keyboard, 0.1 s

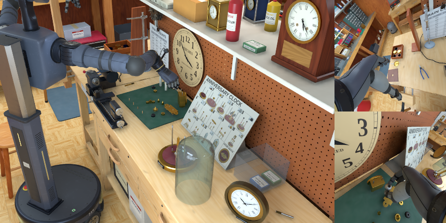R 42 971 1766, 16 96 23, 79 2 -62, 9, tips 15 29 124, 15 62 125, 7 45 63, -10 43 56, -22 42 51. L -581 655 2196, 0 100 0, -48 0 -88, 96, tips 15 12 123, 21 -106 124, 4 -106 125, -13 -107 122, -28 -104 102. Base. Camera 1111, 0 54 84, 100 0 0

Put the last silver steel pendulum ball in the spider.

R> a1 r6 s23 e2 x9
